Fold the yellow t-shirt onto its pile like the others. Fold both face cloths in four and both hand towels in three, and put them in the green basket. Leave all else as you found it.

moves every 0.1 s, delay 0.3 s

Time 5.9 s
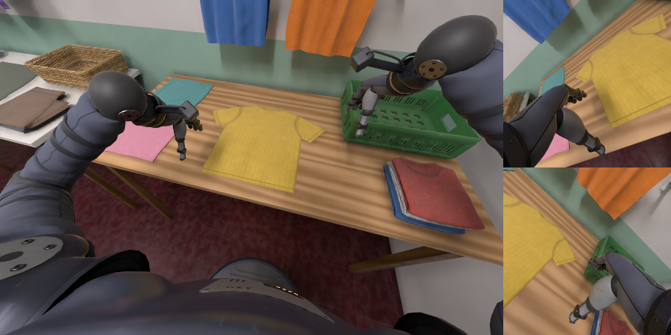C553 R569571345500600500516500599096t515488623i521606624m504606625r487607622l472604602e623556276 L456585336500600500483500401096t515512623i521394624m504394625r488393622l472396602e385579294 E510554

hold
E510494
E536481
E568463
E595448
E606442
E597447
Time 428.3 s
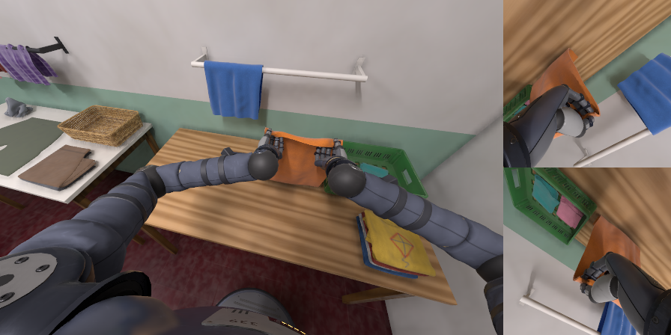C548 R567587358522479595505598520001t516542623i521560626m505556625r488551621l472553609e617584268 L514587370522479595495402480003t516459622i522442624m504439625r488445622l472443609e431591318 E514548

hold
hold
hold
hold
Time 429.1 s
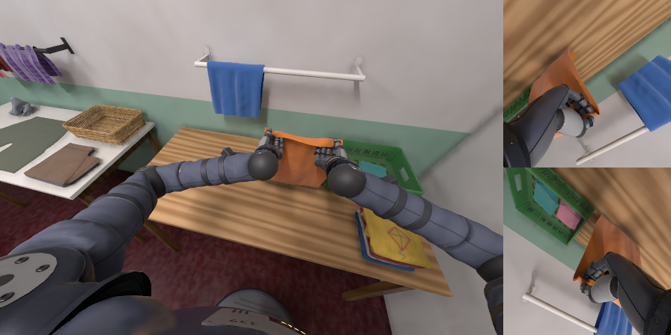C548 R567587358522479595505598520001t516542623i521560626m505556625r488551621l472553609e617584269 L514586370522479595495402480003t516459622i522442624m504439625r488445622l472443609e431591319 E514548

hold
hold
hold
hold
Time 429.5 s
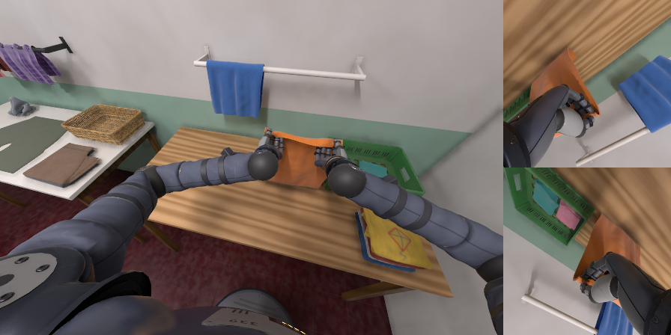C548 R567587358522479595505598520001t516542623i521560626m505556625r488551621l472553609e617584269 L514587370522479595495402480003t516459622i522442624m504439625r488445622l472443609e431591319 E514548

hold
hold
hold
hold
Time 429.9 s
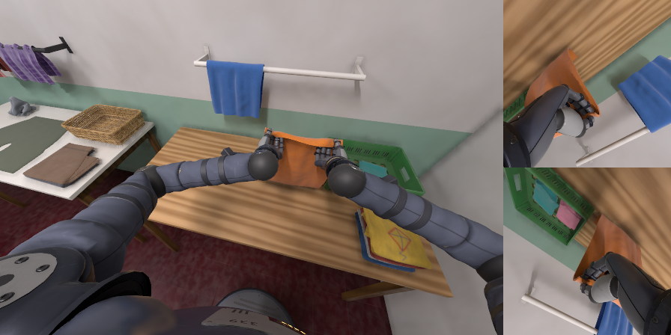C548 R567587358522479595505598520001t516542623i521560626m505556625r488551621l472553609e617584268 L514587370522479595495402480003t516459622i522442624m504439625r488445622l472443609e431591318 E514548

hold
hold
hold
hold
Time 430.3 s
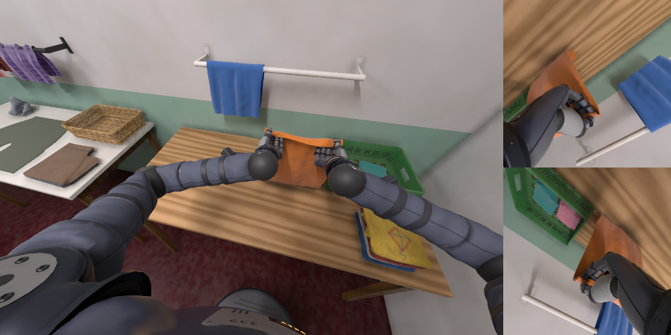C548 R567587358522479595505598520001t516542623i521560626m505556625r488551621l472553609e617584268 L514587370522479595495402480003t516459622i522442624m504439625r488445622l472443609e431591319 E514548

hold
hold
hold
hold
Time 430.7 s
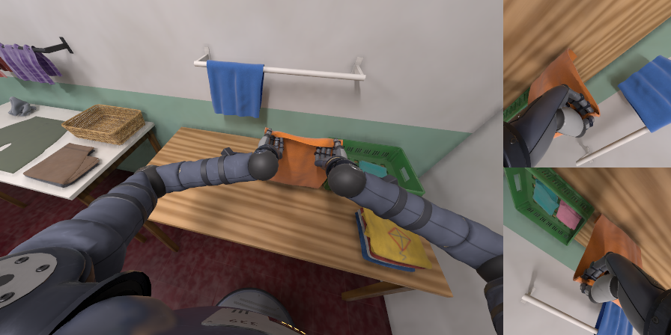C548 R567587358522479595505598520001t516542623i521560626m505556625r488551621l472553609e617584268 L514587370522479595495402480003t516459622i522442624m504439625r488445622l472443609e431591319 E514548

hold
hold
hold
hold
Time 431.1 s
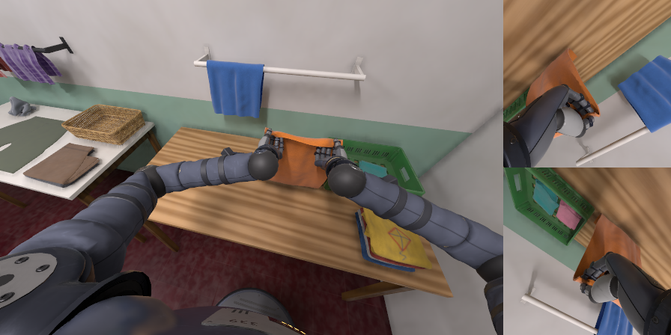C548 R567587358522479595505598520001t516542623i521560626m505556625r488551621l472553609e617584268 L514587370522479595495402480003t516459622i522442624m504439625r488445622l472443609e431591319 E514548

hold
hold
R497499496497500501500 L497500496497500501500
R494499493494500501500 L494500493494500502500
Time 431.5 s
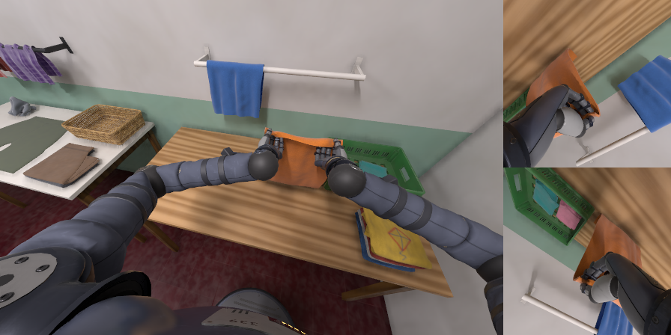C548 R567587358522479595505598520001t516542623i521560626m505556625r488551621l472553609e617584268 L514587370522479595495402480003t516459622i522442624m504439625r488445622l472443609e431591319 E514548

R492499489491500502500 L491499489491500502500
R490499486488500503500 L488500486489500502500
R489499484487500504500 L487500485487500503500
R489499483487500503500 L487500484487500504500
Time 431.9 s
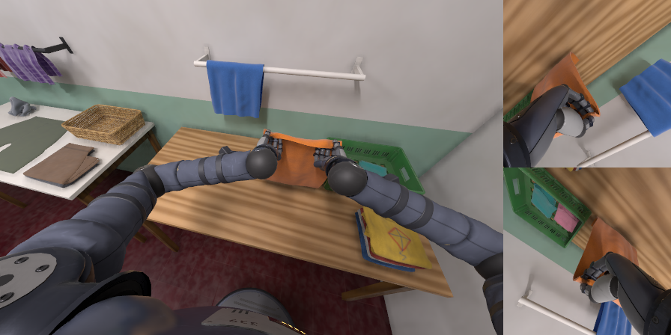C548 R564588355522488597503599512001t516542623i521560626m505556625r488551621l472553609e616583270 L512587367523488597497401488003t516459622i522442624m504439625r488445622l472443609e430590319 E514548

R490500483487500503500 L488500483487500503500
R491500483487500503500 L489501483487499503500
R490500482487501503500 L489501483487499503500
R490500481487501504500 L489500482487500503500e499494503
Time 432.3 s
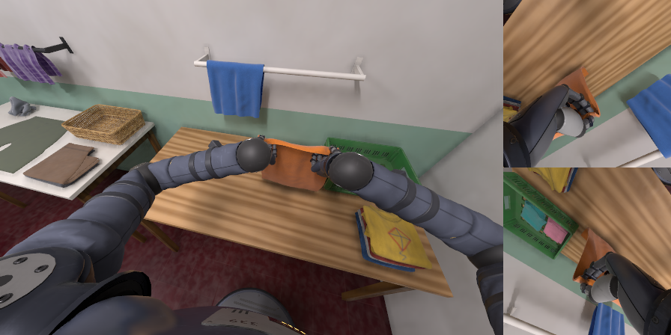C548 R560588348522508597499600492001t516542623i521560626m505556625r488551621l472553610e614581274 L506588360523508597502400508003t516459622i522442624m504439625r488445622l472443609e428589319 E514548

R490501480488500504500e496493508 L488501481487500503500e496488505
R491502479488500503500e499486508 L488501480487499503500e495485505
R492502479487500503500e500484507 L489502479487499504500e495485505
R492502479487500503500e500484507 L490502479487500504500e495485505
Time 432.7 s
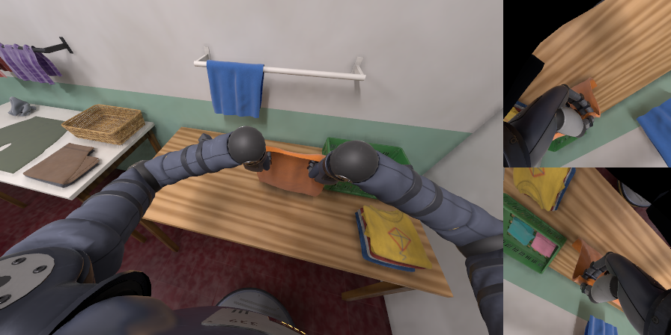C548 R556589339521528594494596473001t516542622i521560626m505556625r488551621l472553610e612579278 L502589351522528593506404528003t516459622i522442624m504439625r488445622l472443609e428586320 E514548

R493502479487500503500e501484506 L491503480487500503500e496487504
R494502479487500503500e502484504 L492503480487499503500e497487504
R495503479487500503500e503485502 L493503480487499503500e497487504
R495504480487500504500e503486501 L494503481487500503500e497488503
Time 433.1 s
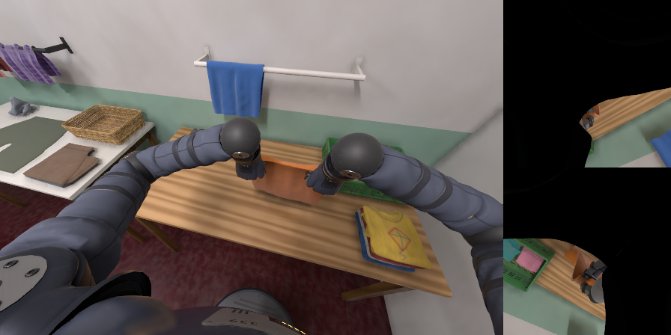C548 R552591329519547586490588454001t516542622i521560626m505556625r488551621l472554610e612572281 L497591342520547586511412546003t516459622i522442624m504439625r488445622l472443609e425580323 E514548

R497503485490501503500e503488500 L496503485490500503500e499492502
R499502490493501502500e503491500 L498502490494500502500e500493501
Le498495501
L500501499499500500500
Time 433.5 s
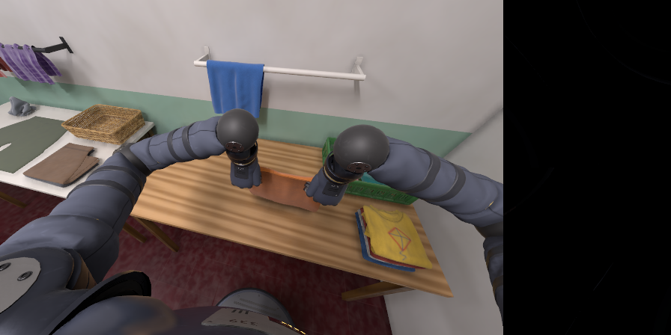C548 R550593321517562577486579440001t516542622i521560626m505556625r488551621l472554610e613566282 L495593333517562576514422561003t515459622i522442624m504439625r488445622l472443609e425575324 E514548

R500500500
hold
hold
hold
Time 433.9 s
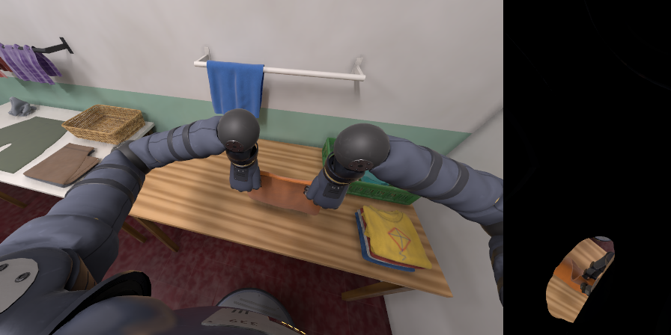C548 R550594319517565574485576437001t516542622i521560626m505556625r488551621l472554610e613565281 L495594332517564575515423563003t515459622i522442624m504439625r488445622l472443609e424574324 E514548

hold
hold
hold
hold
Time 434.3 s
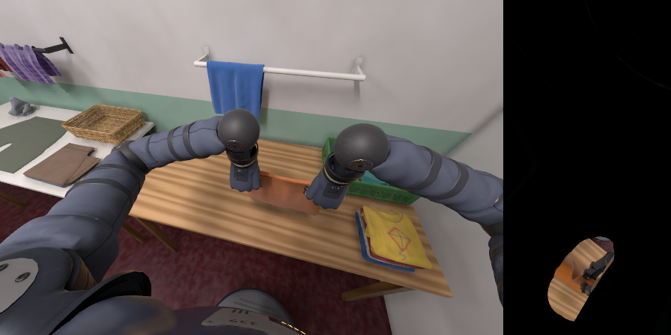C548 R550594319517564574485576437001t516542622i521560626m505556625r488551621l472554610e613565282 L495594332517564575515423563003t515459622i522442624m504439625r488445622l472443609e424574324 E514548

hold
hold
hold
hold
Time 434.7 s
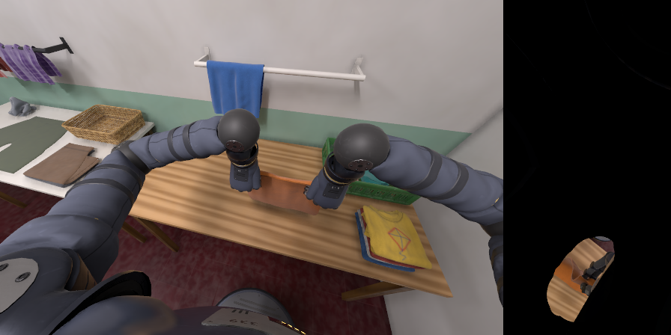C548 R550594319517564574485576437001t516542622i521560626m505556625r488551621l472554610e613565282 L495594332517564575515423563003t515459622i522442624m504439625r488445622l472443609e424574324 E514548

hold
R500501495499500500500e502497499 L500501495499499500500
R501503489498499500500e505494496 L500503490498499500500e498495502
R501505484498499501500e508492494 L500505486497500500500e497490502
R501508483497500501500e508490493 L500508483496500501500e498491502
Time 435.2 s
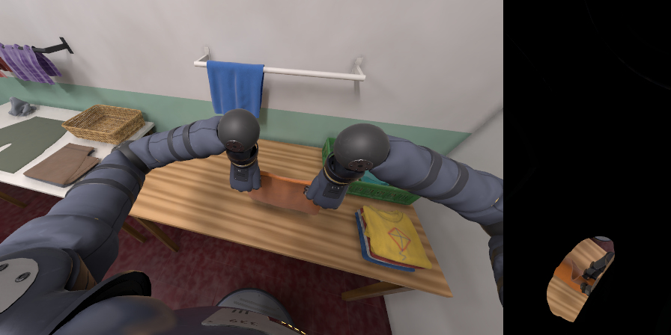C548 R550594319517565574485576437001t516542622i521560626m505556625r488551621l472554610e613565281 L495594331517564575515424563003t515459622i522442624m504439625r488445622l472443609e425575324 E514548

R501512484496500501500e508491493 L500512484496500501500e497491501
R501516486496500501500e507499493 L500516487496500500500e496491500
R501519488496500501500 L500519488496500500500m500504499e496494500
R501520489496500501500 L501520489496500501500e497494501
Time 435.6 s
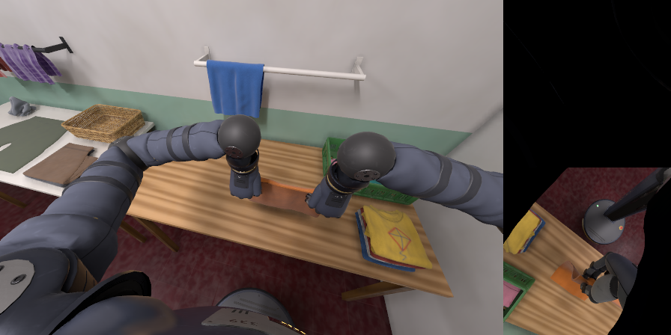C548 R550597312516568572485574434001t516542622i521560626m505556625r488551621l472554610e616561279 L495597325516568571515427566003t515459622i522442624m504439625r488445622l472443609e424570325 E514548

R501521490496500501500 L501521490496500501500e498497500
R501522490496500501500 L500522490496500501500e497503499
R501521489496500502500 L500522489496500501500e499510498
R500520489496500502500 L500520490496500501500
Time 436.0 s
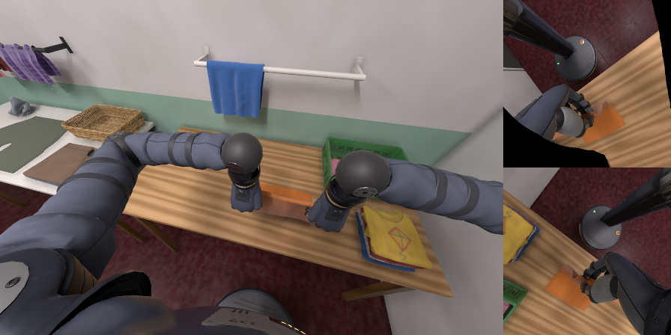C548 R550605307516572568485570430001t516542622i521560626m505556625r488551621l472554610e618565276 L495605320515572568515431570003t515459622i522442624m504439625r488445622l472443609e423568325 E514548

R500519490496500501500 L499520490495500501500
R500519490495500501500 L499520490494500501500
R500520490494500502500 L499520490494500501500
R500519491495499502500 L500519491495500501500
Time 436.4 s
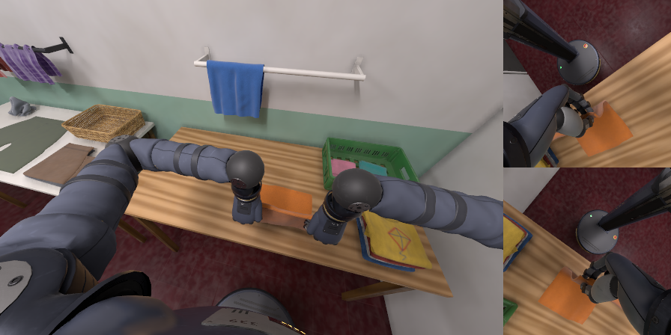C548 R550615302514576563483565426001t516542622i521560626m505556625r488551621l472554610e619570273 L495615315514576563516435574003t515459622i522442624m504439625r488445622l472443609e423573324 E514548

R500515493496499501500 L500515493497500501500
R500509496 L499509495498501500500
R499504498499500500500 L499504498
L499501500499500500500
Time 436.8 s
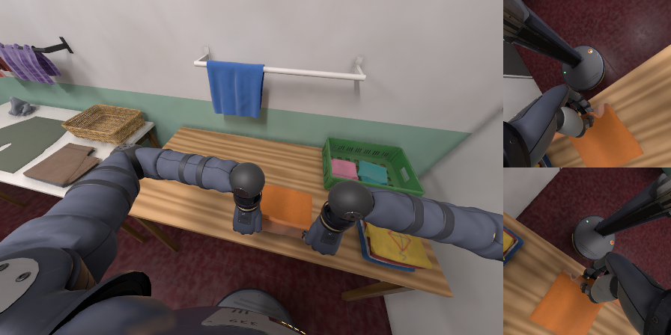C548 R550624298513581557482559421001t516542622i521560626m505556625r488551621l472554610e620574271 L495624311512581557517442579003t515459622i522442624m504439625r488445622l472443609e423578323 E514548

R500500499
L500500500
hold
hold
